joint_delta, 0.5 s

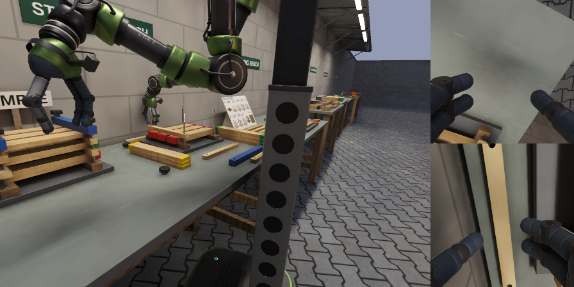R joints 6 18 67 -10 -46 -165, 634 -290 99, -1 0 -100, -96 29 1, 37, tips 0 -28 146, 12 26 147, -12 26 147. L joints 40 -11 128 -31 -90 -133, 295 476 257, 0 0 -100, -8 100 0, 57, tips 0 37 145, 12 -37 147, -12 -36 147. Torso joints 816. Base. Camera -137 799 354, 31 -91 -28, -94 -34 4

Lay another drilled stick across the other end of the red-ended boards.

R501520389493597510501t500500500i500500500m500500500 L500500500500500500499t500500500i500501500m500501500 B500500500
